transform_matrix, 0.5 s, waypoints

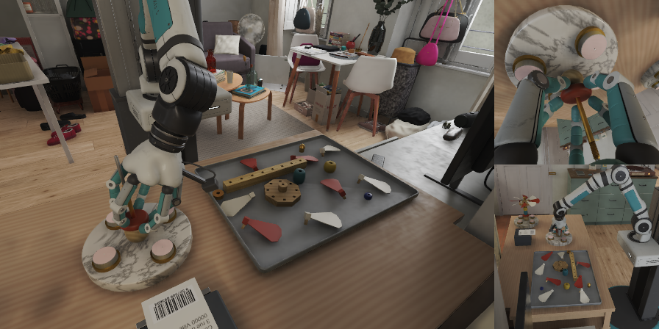R 563 -228 81, -4 -47 -88, -7 -88 47, 40, tips 0 -29 146, 29 -9 147, 16 22 145, -16 22 145, -29 -9 146. Base. Camera 959 -258 431, -68 47 -56, 55 83 3
matrix: 0.997 -0.068 -0.039 0.563 -0.078 -0.878 -0.473 -0.228 -0.002 0.475 -0.880 0.081; gripper: 0.040; thumb: 0.000 -0.029 0.146; index: 0.029 -0.009 0.147; middle: 0.016 0.022 0.145; ring: -0.016 0.022 0.145; little: -0.029 -0.009 0.146
base: 0.000 0.000 0.000

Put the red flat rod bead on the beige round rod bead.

matrix: 0.997 -0.069 -0.038 0.563 -0.079 -0.878 -0.472 -0.228 -0.001 0.473 -0.881 0.081; gripper: 0.042; thumb: 0.000 -0.030 0.146; index: 0.030 -0.009 0.146; ring: -0.017 0.023 0.145; little: -0.031 -0.010 0.146
